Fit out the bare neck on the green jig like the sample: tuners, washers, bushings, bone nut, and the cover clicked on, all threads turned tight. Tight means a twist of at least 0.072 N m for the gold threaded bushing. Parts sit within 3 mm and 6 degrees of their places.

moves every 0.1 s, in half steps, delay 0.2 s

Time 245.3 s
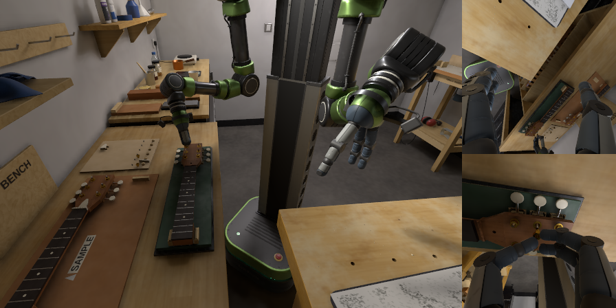C534 R454620445508600504468498595001t500490630i512510631m488507630e515578507 L559572344477596483423471443126t500575645i512426647m488426647e589579429

R496504502493500484500
R496504502493500484500
R498504502495500488500
hold
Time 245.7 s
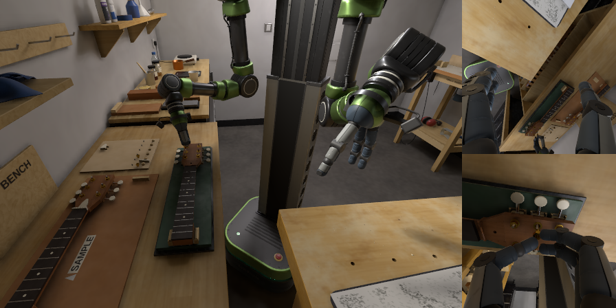C534 R454621444513599502468502595001t500490630i512510631m488507630e514578506 L559572344477596483423471443126t500575645i512426647m488426647e589579429

hold
hold
hold
hold
R500500500
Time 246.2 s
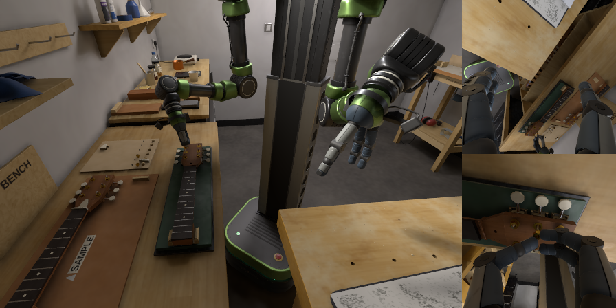C534 R454621444517599501468505595001t500490630i512510631m488507630e512578504 L559572344477596483423471443126t500575645i512426647m488426647e589579429

hold
R502502500
R502504502
R502506502
R502506502
R502506502
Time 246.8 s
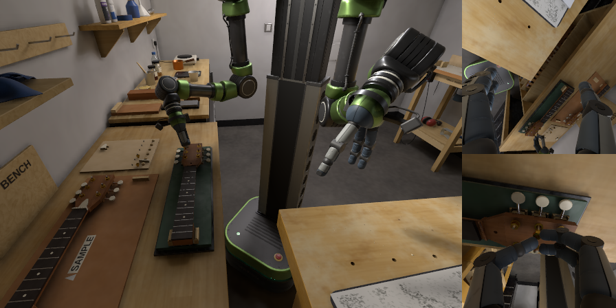C534 R454622444517599501468505595001t500490630i512510631m488507630e512578504 L559572344477596483423471443126t500575645i512426647m488426647e589579429

R502508502
R502510502
R502510502
R502510502
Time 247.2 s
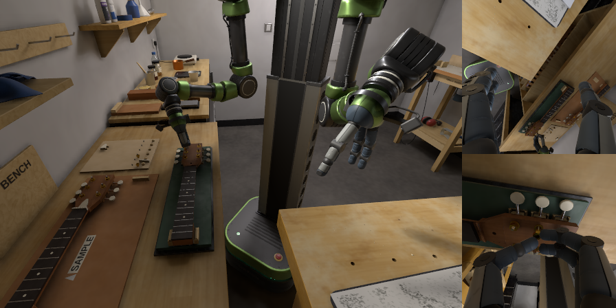C534 R454623444517599501468505595001t500490630i512510631m488507630e513578504 L559572344477596483423471443126t500575645i512426647m488426647e589579429

R502510504
R500510504
R500508502
hold
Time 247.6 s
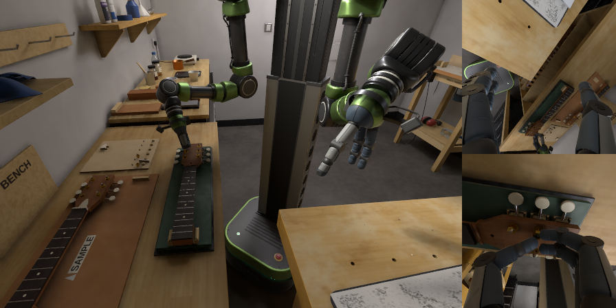C534 R454625444517599501468505595001t500490630i512510631m488507630e513578504 L559572344477596483423471443126t500575645i512426647m488426647e589579429

hold
hold
R502502502
R502504504
hold
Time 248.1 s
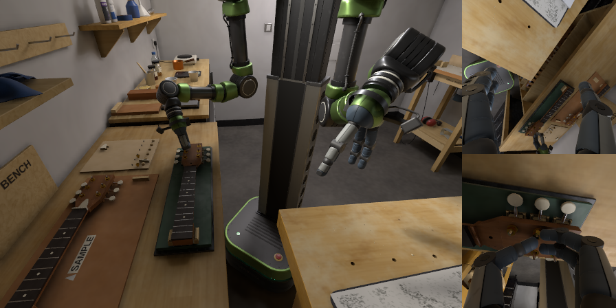C534 R454626444517599501468505595001t500490630i512510631m488507630e513578504 L559572344477596483423471443126t500575645i512426647m488426647e589579429

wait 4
Rt500502499i500498499
Rt500501500i500499500
Rt500498500i500502500m500502500
Rt500497500i500503500m500503500
Rt500495500i500505500m500505500
Rt500495500m500506500
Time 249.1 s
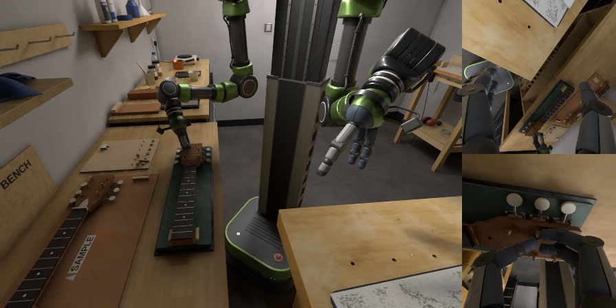C534 R454626444517599501468505595001t500490630i512510631m488507630e513578504 L559572344477596483423471443126t500575645i512426647m488426647e589579429

Rm500505501
Ri500501499
R500486500
R500464502
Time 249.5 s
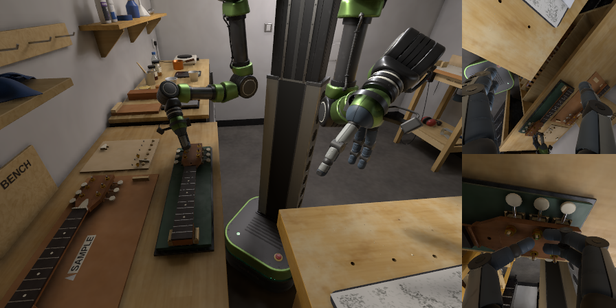C534 R454626445517599501468505595013t500484630i512515631m488513630e513578504 L559572344477596483423471443126t500575645i512426647m488426647e589579429

R498440502494492506500
R492424501481480515500
R484428499470464528500
R478450499461450542500
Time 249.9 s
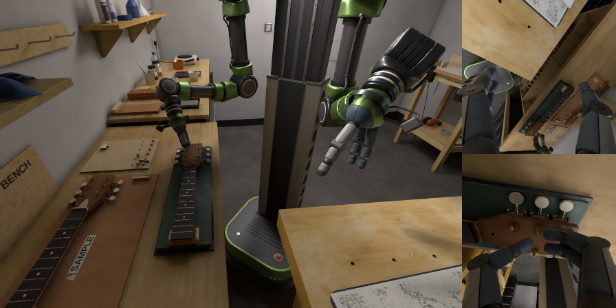C534 R454621444516599500467506594013t500484630i512515631m488514630e513578504 L559572344477596483423471443126t500575645i512426647m488426647e589579429

R474472498459440552500
R470488498460434560500
R466496496466432564500
R464498494474430566500
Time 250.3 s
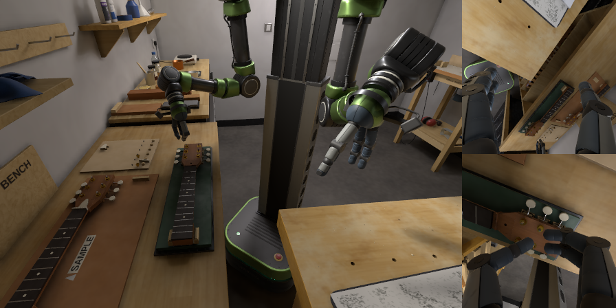C534 R449613444496598481441513580013t500484630i512515631m488514630e518577505 L559572344477596483423471443126t500575645i512426647m488426647e589579429

R462500492484428567500
R460500491496426568500
R456500491506426568500
R455498489514426567500
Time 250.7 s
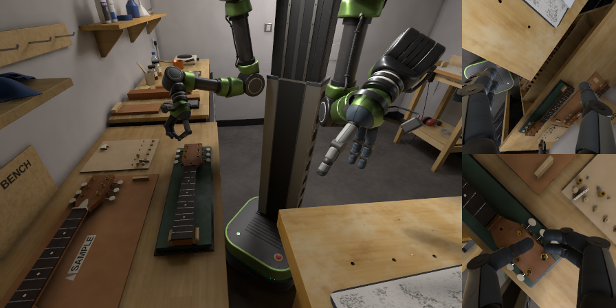C534 R443613442473589462414496550013t500484630i512515631m488514630e521576506 L559572344477596483423471443126t500575645i512426647m488426647e589579429

R453498489522426566500
R453498489530426562500
R453498489536426560500
R451498487542428559500
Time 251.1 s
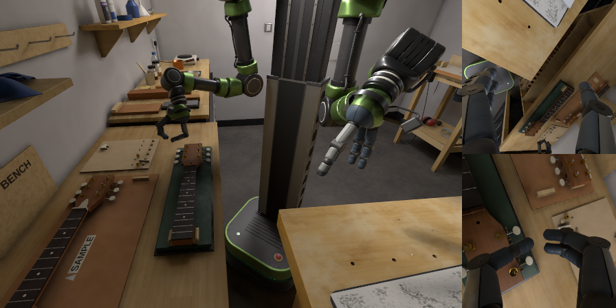C534 R435613440459579455409460512013t500484630i512515631m488514630e517577505 L559572344477596483423471443126t500575645i512426647m488426647e589579429

R451498487545428557500
R451498487549430555500
R449498489551430551500
R449498489553430547500
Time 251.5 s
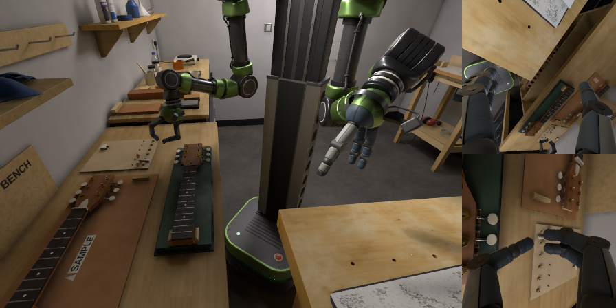C534 R427613438453575454431436466013t500484630i512515631m488514630e511579504 L559572344477596483423471443126t500575645i512426647m488426647e589579429

R449496489557430542500
R449496487560428538500
R449496487562426532500
R449496487563426524500
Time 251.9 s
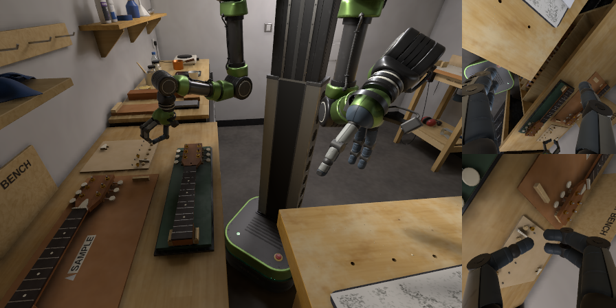C534 R420613436451575457463437432013t500484630i512515631m488514630e506579502 L559572344477596483423471443126t500575645i512426647m488426647e589579429

R449498487565424514500
R449498487564424504500
R451502487565424490500
R455508489564428478500
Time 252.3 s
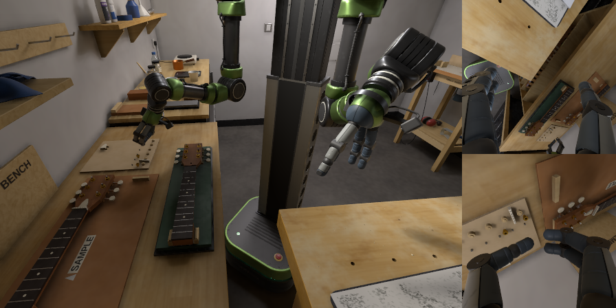C534 R412612434456582464505462408013t500484630i512515631m488514630e498580496 L559572344477596483423471443126t500575645i512426647m488426647e589579429

R463528490556440465500
R474560494547460457500
R486586497534478462500
R494594500522492475500
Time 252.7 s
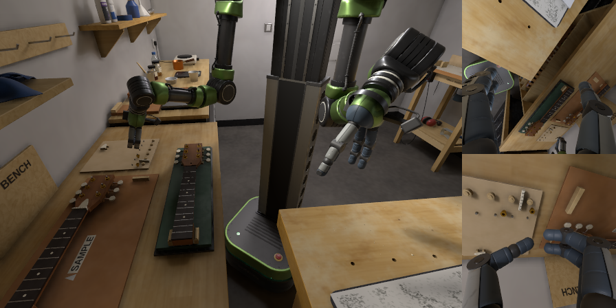C534 R404615432478596483543494410013t500484630i512515631m488514630e484577482 L559572344477596483423471443126t500575645i512426647m488426647e589579429

R500582502
R502558502502500496500
R504536502
R502520502
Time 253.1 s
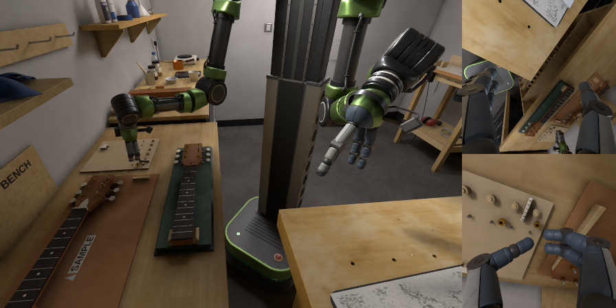C534 R403629432493600495548499412013t500484630i512515631m488514630e479576478 L558572344477596483423471443126t500575645i512426647m488426647e589579429

hold
hold
hold
hold
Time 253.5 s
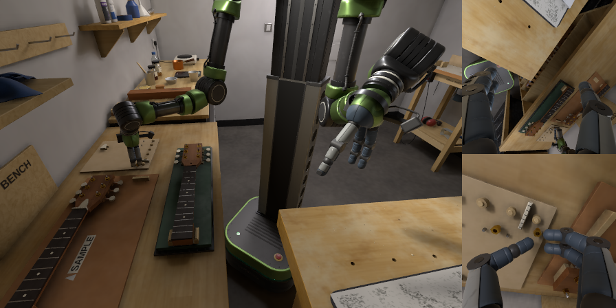C534 R403633432493600494548498412013t500484630i512515631m488514630e479576478 L559572344477596483423471443126t500575645i512426647m488426647e589579429

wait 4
R500504500
R500508500
R500510500
R502512502
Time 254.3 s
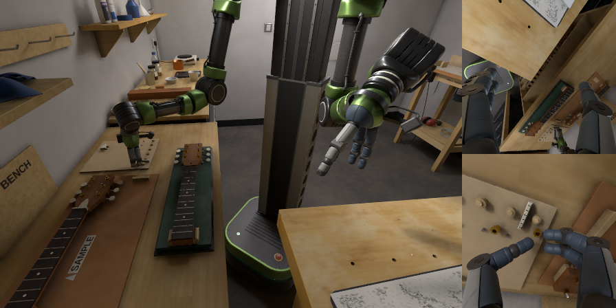C534 R403633432493600494548498412013t500484630i512515631m488514630e479576478 L559572344477596483423471443126t500575645i512426647m488426647e589579429

R502508502
hold
hold
Rt500505500i500496500m500496500
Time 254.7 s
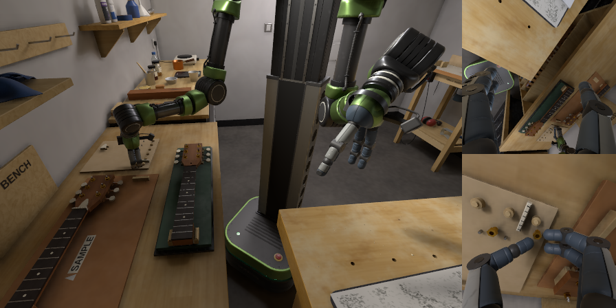C534 R403635432493600494548498412013t500484630i512515631m488514630e479576478 L559572344477596483423471443126t500575645i512426647m488426647e589579429

Ri500495500m500495500
Rt500505500i500495500m500495500
Rt500506500i500495500m500495500
Rt500505500i500495500m500495500
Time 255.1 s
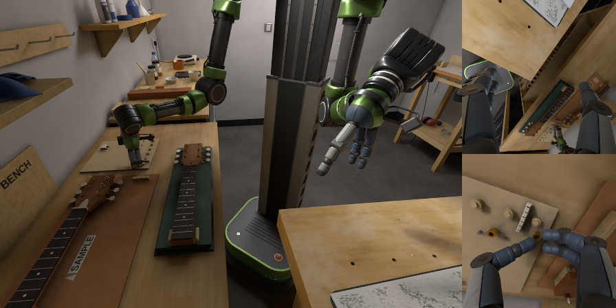C534 R403635432493600494548498412006t500488630i512511631m488511631e479576478 L559572344477596483423471443126t500575645i512426647m488426647e589579429

Rt500501500i500499500m500498500
Rt500502498i500497497m500500499
Rt500502497i500496497
Rt500504498i500495497m500499499
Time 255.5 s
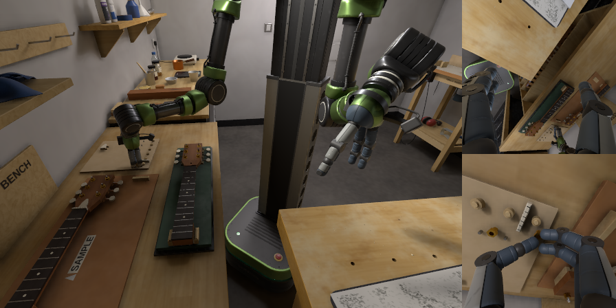C534 R403635432493600494548498412000t500491630i512510632m488506631e479576478 L559572344477596483423471443126t500575645i512426647m488426647e589579429

Ri500495498
hold
hold
R502480502
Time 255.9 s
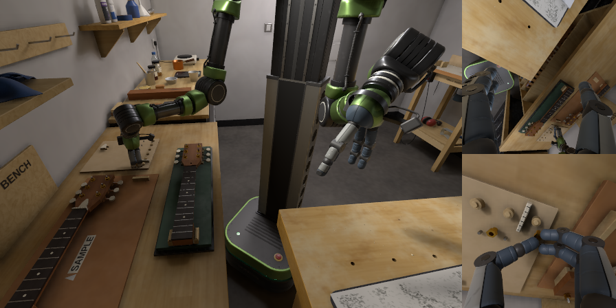C534 R403635432493600494548498412000t500491630i512511632m488506629e479576478 L559572344477596483423471443126t500575645i512426647m488426647e589579429

R502454502
R504416502
R512392505500496500500
R547404517500488500500
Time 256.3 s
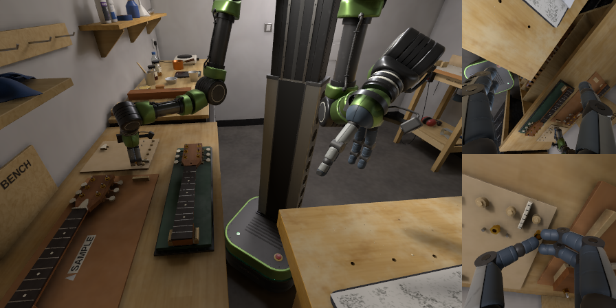C534 R403630432493600494548498412000t500491630i512511632m488506629e479576478 L558572344477596483423471443126t500575645i512426647m488426647e589579429

R588434532500478500500
R619466546502472500500
R635484551502468500500
R641492553500466498500
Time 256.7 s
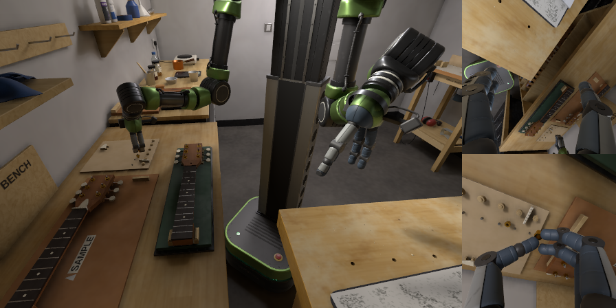C534 R411618434493600494554498416000t500491630i512511632m488506629e483577481 L558572344477596483423471443126t500575645i512426647m488426647e589579429

R641496551500464498500
R641496551500464498500
R639496553500464498500
R639496553500466500500
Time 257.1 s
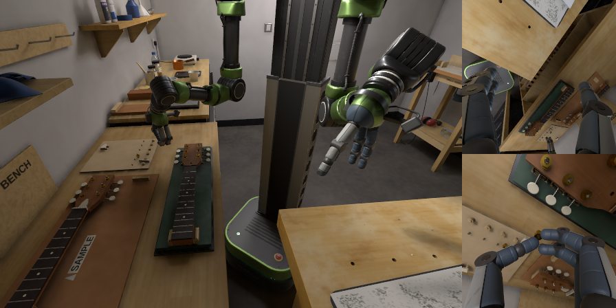C534 R436616443495600493571499429000t500491630i512511632m488506629e503579501 L559572344477596483423471443126t500575645i512426647m488426647e589579429

R635498553498466500500
R614506543498472500500
R586516533498478498500
R553522521
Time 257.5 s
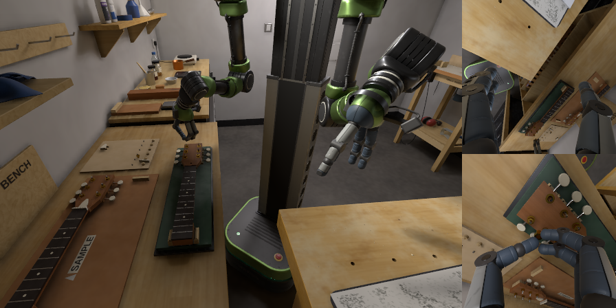C534 R457616450496600492582499443000t500491630i512511632m488506629e511575521 L559572344477596483423471443126t500575645i512426647m488426647e589579429

R527522512t500502498i500494496
R510516505
R502512502
hold
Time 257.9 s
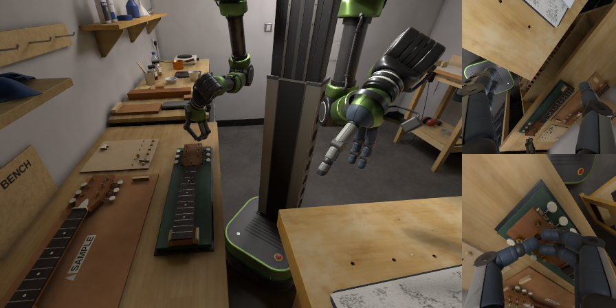C534 R463619453497600491585498448000t500491630i512511631m488506629e511573528 L559572344477596483423471443126t500575645i512426647m488426647e589579429

hold
hold
hold
hold
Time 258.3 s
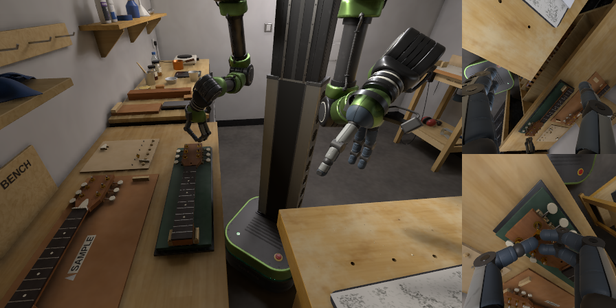C534 R463620453497600491585498448000t500490630i512510631m488506629e512573528 L559572344477596483423471443126t500575645i512426647m488426647e589579429

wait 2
R502500502499498510500
R504502502497498518500
R506504504496498526500
R506504504494500526500
R504504504497500520500
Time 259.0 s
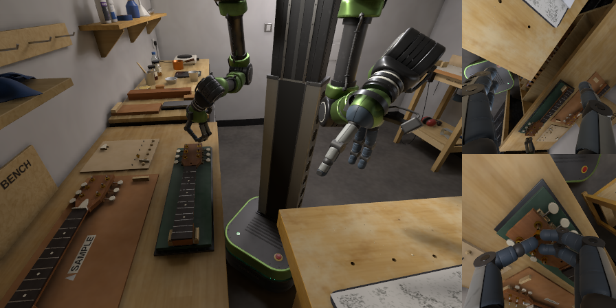C534 R464621453490599490586504448000t500490630i512510631m488506629e510572531 L559572344477596483423471443126t500575645i512426647m488426647e589579429

hold
hold
hold
hold
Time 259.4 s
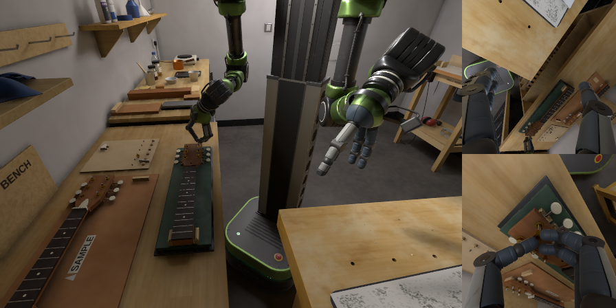C534 R464621453482598489585510448000t500490630i512510631m488506629e507571534 L559572344477596483423471443126t500575645i512426647m488426647e589579429

hold
R500500502
R500502502
R500504502
R500506502
hold
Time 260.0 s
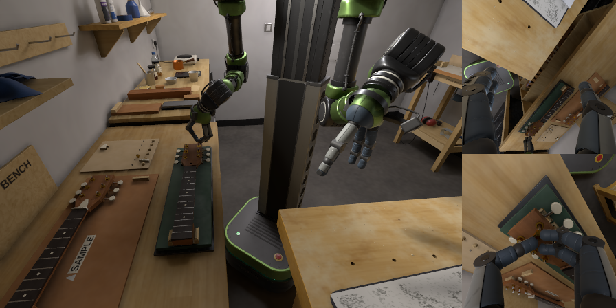C534 R464621453481598489585510448000t500490630i512510631m488506629e507571535 L559572344477596483423471443126t500575645i512426647m488426647e589579429

R502506500
R502506500
R502508500
R500510502
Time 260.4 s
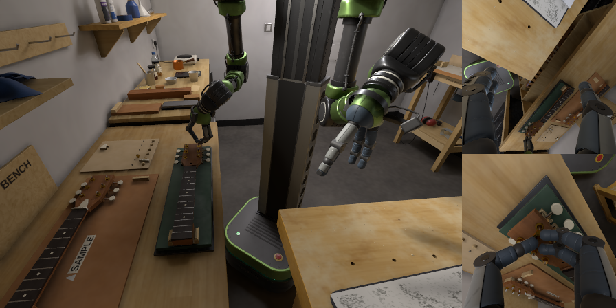C534 R464622453481598489585510448000t500490630i512510631m488506629e507571535 L559572344477596483423471443126t500575645i512426647m488426647e589579429

R500510502
R500510502
R502510502
R502510502
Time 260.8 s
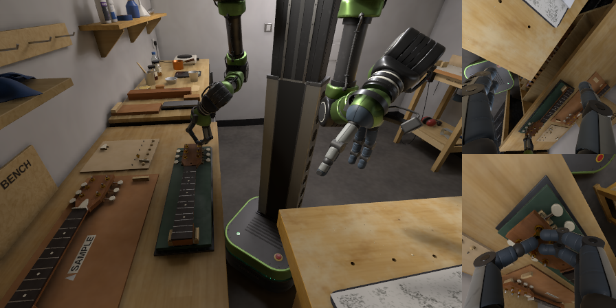C534 R464624453481598489585510448000t500490630i512510631m488506629e507571535 L559572344477596483423471443126t500575645i512426647m488426647e589579429

R502510502
hold
hold
hold
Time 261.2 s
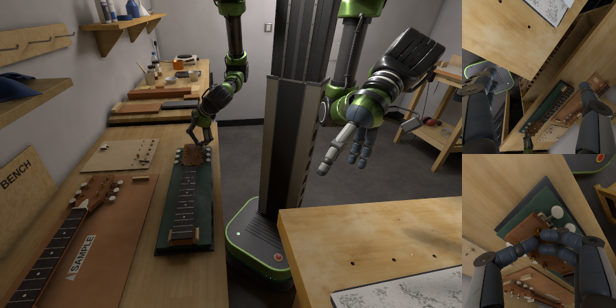C534 R464625453481598489585510448000t500490630i512510631m488506629e507571535 L559572344477596483423471443126t500575645i512426647m488426647e589579429

hold
R500502500
R498504500
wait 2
R500502502
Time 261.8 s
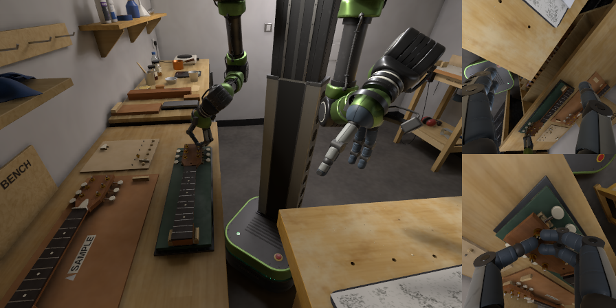C534 R464626453482598489585510448000t500490630i512510631m488506629e507571534 L559572344477596483423471443126t500575645i512426647m488426647e589579429

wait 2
Rt500502499i500498499
Rt500500501i500499500
Rt500498500i500501500m500502500
Rt500497500i500503500m500503500
Rt500495500i500505500m500505500
Rt500495500m500506501
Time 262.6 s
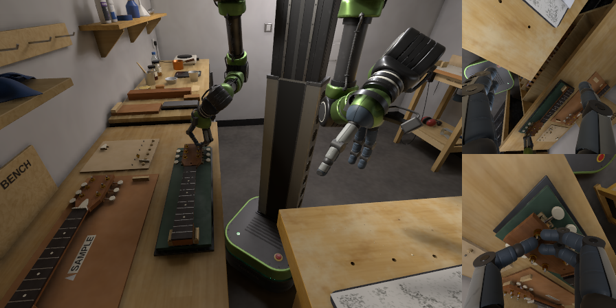C534 R464626453481598489585510448002t500489630i512511631m488506629e507571534 L559572344477596483423471443126t500575645i512426647m488426647e589579429

Ri500502500m500506501
hold
R500488500
R498468500
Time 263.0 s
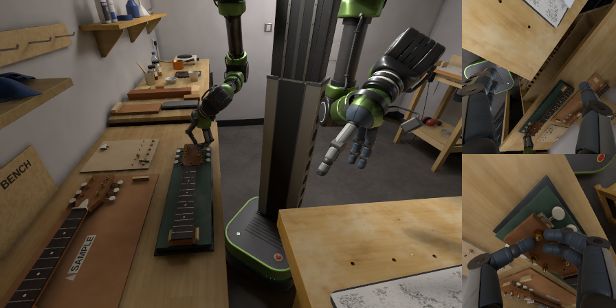C534 R464627453481598489585510448013t500484630i512515631m488513630e507571534 L559572344477596483423471443126t500575645i512426647m488426647e589579429

R474456496500496498500
R434458494502490496500
R394470489502484492500
R369482488504480492500
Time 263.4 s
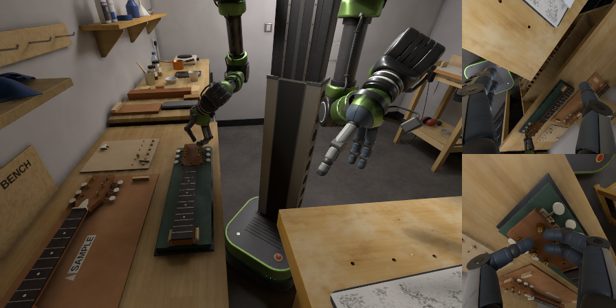C534 R462622453482598489586510449014t500484630i512515631m488514630e508571534 L559572344477596483423471443126t500575645i512426647m488426647e589579429

R357488487504480492500
R350492489504478492500
R348494488502478492500
R348496490502476492500
